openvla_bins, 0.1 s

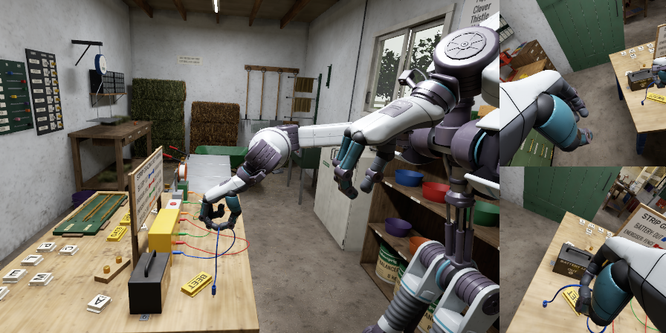R -93 187 821, -7 98 16, -99 -8 7, 0, tips 24 47 133, 28 64 135, 9 56 78. L 198 32 510, -12 90 43, 93 -4 36, 23, tips 21 -36 153, 30 -80 155, 6 -80 154. Base. Camera 643, 6 -96 -26

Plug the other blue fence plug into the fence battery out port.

128 128 128 128 128 128 0 128 128 128 128 128 128 128 128 128 128 128 128 128 128 128 51 128 128 128 128 128 128 128 128 128 128 128 128
